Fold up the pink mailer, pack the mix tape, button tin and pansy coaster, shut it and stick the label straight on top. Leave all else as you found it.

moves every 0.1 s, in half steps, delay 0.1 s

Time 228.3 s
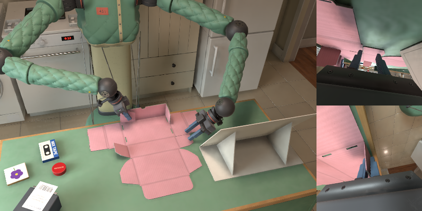C541 R474765533542591508480500598009e328698555 L542766508429568484522500402041e611695637

L453462544503500484500
L443468532505500483500e494466480
L432478514506500481500e478466453
L427488498504500480500e470472443
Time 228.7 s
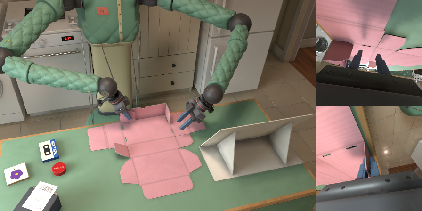C541 R474764533542591508480500598009e328698555 L532759517437576485522500402041e614687640

L432504485504502480500e458484429
L440516474505502483500e450492421
L452534464505500483500
L465536461503500484500
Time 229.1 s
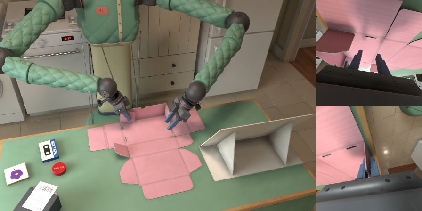C541 R474765533542591508480500598009e328698555 L518760514448584489521500402041e607681628

L480522476502500490500
L491506494
hold
hold
